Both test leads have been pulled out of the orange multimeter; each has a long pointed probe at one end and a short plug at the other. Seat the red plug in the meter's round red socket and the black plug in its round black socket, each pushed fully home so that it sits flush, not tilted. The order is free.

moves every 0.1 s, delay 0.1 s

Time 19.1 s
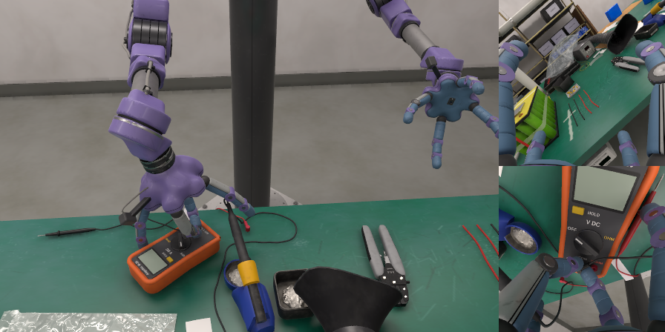C538 R475665411525597504485500599001t500490677i615500677m500511677r384500677 L621641466478507403403487521195t500610679i610500679m500390679r390500679

R501507500
Rm503472480
hold
hold
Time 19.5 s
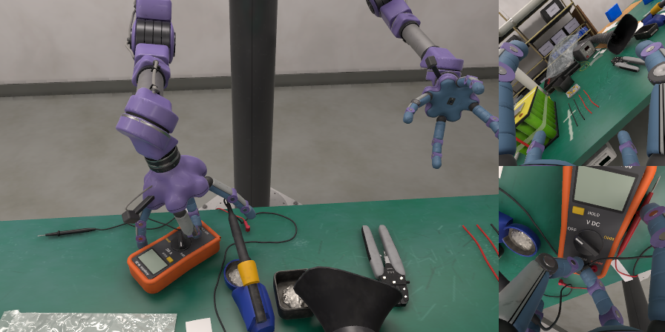C538 R474666411522597503485500599001t500490677i615500677m498511677r384500677 L621641466478507403403487521195t500610679i610500679m500390679r390500679

R500503501t499515490m503476484
R500500501t500511494m503483490
R500500500t500504498m501494497
Rt500499500m499501500
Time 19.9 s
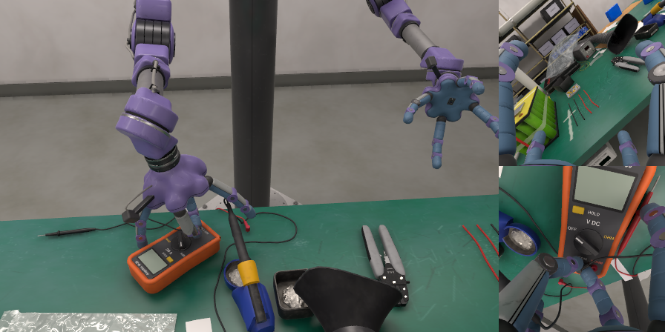C538 R474665411523597503485500599003t500489678i615500677m499511678r384500677 L621641466478507403403487521195t500610679i610500679m500390679r390500679

Rt500498499m499503500
Rt500497499m500503499
hold
Rt500499500
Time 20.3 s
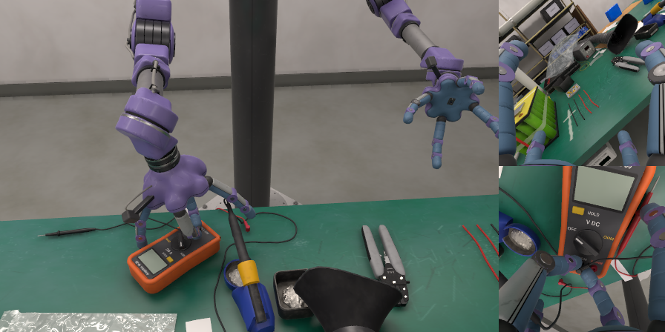C538 R474666411522597503485500599008t500486677i615500677m498513677r384500677 L621641466478507403403487521195t500610679i610500679m500390679r390500679

Rm500502501
R500498500
R500491500
R500485500t500502502i531500481m502504502r470500480
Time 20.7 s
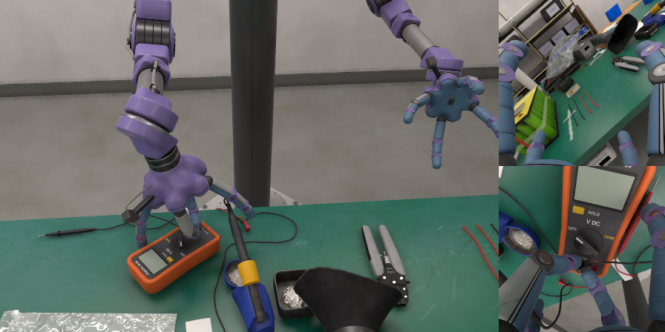C538 R474664411523597503485500599010t500485677i615500677m498515677r384500677 L621641466478507403403487521195t500610679i610500679m500390679r390500679

R501488500500500501500
R502495500500500502500t500503501r477500484
R502499500500500503500t500505500
R502499500t500505500
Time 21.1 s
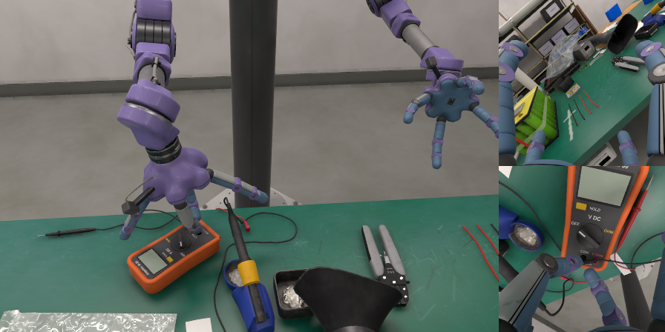C538 R475661411520598503485500599009t500489679i645500658m500518679r354500658 L621641466478507403403487521195t500610679i610500679m500390679r390500679

R502499500500500502500m500499500
R501499500500500502500t500503498i499500501m500494498r502500501
R501500500500500502500t500502500i500500499m500495500r499500500
R500503500m500496500r499500499
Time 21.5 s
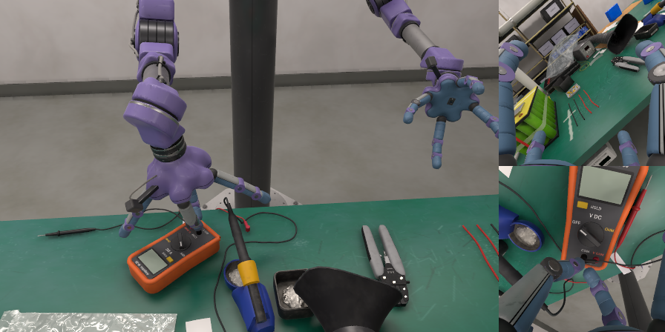C538 R475661411517598503485500599001t500494678i645500659m500514678r355500658 L621641466478507403403487521195t500610679i610500679m500390679r390500679

R500506501i501500499m500496501
R500509502m500495500
R500509503m500495500
R500512504t500502499m500497498
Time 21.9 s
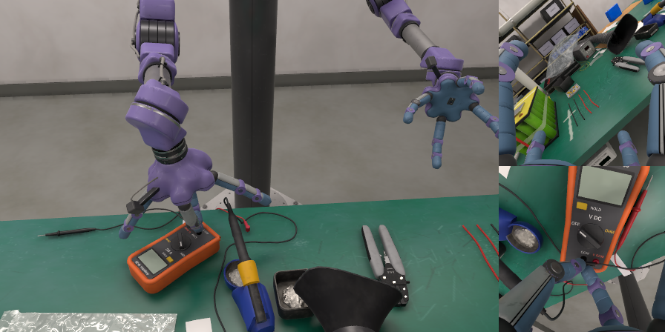C538 R475662411517599502485500599000t500495679i646500657m500512680r354500657 L621641466478507403403487521195t500610679i610500679m500390679r390500679

R499515504t500505497i497500503m500492495r503500503
R499517505i493500506r506500505
R499517506i492500506m500491495r508500506
Rt500504498i494500505r508500506
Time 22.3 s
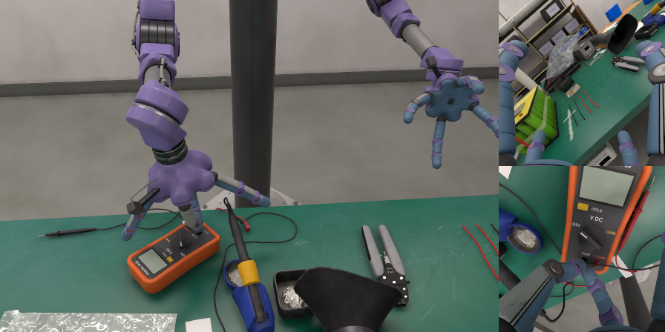C538 R476663411518598501485502599000t500496678i640500663m500512680r359500662 L621641466478507403403487521195t500610679i610500679m500390679r390500679

Ri493500505r506500505
Ri493500505r505500504
R499515506i495500503r506500504
R499508504i497500502
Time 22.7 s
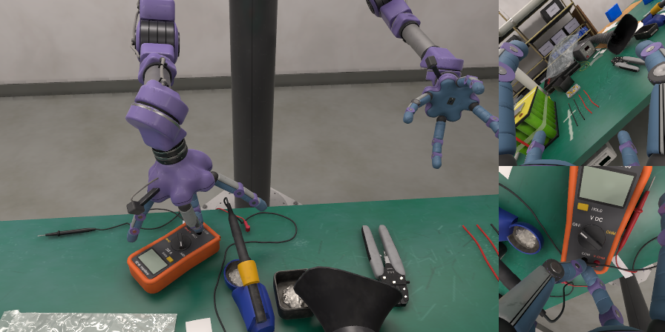C538 R476663411518598501485502599000t500496678i632500668m500512680r367500667 L621641466478507403403487521195t500610679i610500679m500390679r390500679

R500500501
R500498500
R500497500i499500501m501491495r501500501
Rt500500499i503500498m501495497r497500498
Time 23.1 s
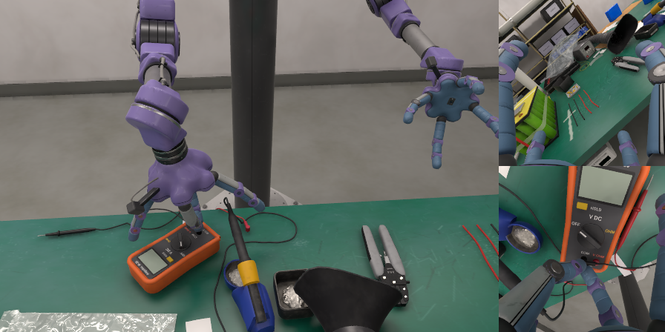C538 R475662411517599503485500599000t500496678i631500669m500511679r369500669 L621641466478507403403487521195t500610679i610500679m500390679r390500679

Rt500491500i510500493m500503498r490500493
Rt500486501i514500489m500508500r487500490
Rt500487501i511500491m500509501r489500491
hold
